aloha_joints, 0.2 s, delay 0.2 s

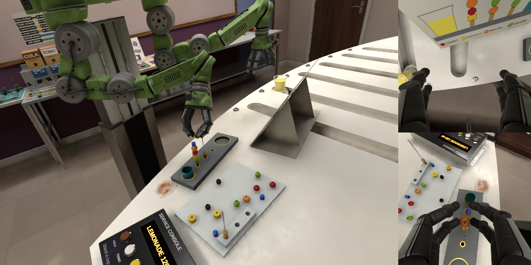R joints -38 -28 95 38 77 160 -55, 419 -85 165, 11 -54 -84, -98 -19 0, 16, tips 19 -16 146, 18 16 146, -18 18 147, -18 -17 147. L joints 34 -5 95 29 74 -164 115, 448 442 241, 0 0 -100, -28 -96 0, 126, tips 18 74 147, 18 -74 147, -18 -74 147, -18 74 147. Torso joints 829. Base. Camera 881 -604 595, -55 65 -52, 80 58 -14
[0.588, -0.094, 1.653, 0.506, 1.299, -2.864, 1.999, 1.00, 0.018, 0.074, 0.147, 0.018, -0.074, 0.147, -0.018, -0.074, 0.147, -0.018, 0.074, 0.147, -0.672, -0.483, 1.654, 0.657, 1.338, 2.787, -0.961, 0.13, 0.019, -0.016, 0.146, 0.018, 0.016, 0.146, -0.018, 0.018, 0.147, -0.018, -0.017, 0.147, 0.829, 0.000, 0.000, 0.000]

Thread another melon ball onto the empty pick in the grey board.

[0.588, -0.095, 1.653, 0.506, 1.299, -2.864, 1.999, 1.00, 0.018, 0.074, 0.147, 0.018, -0.074, 0.147, -0.018, -0.074, 0.147, -0.018, 0.074, 0.147, -0.735, -0.398, 1.625, 0.577, 1.316, 2.831, -0.928, 0.13, 0.018, -0.016, 0.146, 0.018, 0.016, 0.146, -0.018, 0.010, 0.145, -0.018, -0.011, 0.145, 0.828, 0.000, 0.000, 0.000]
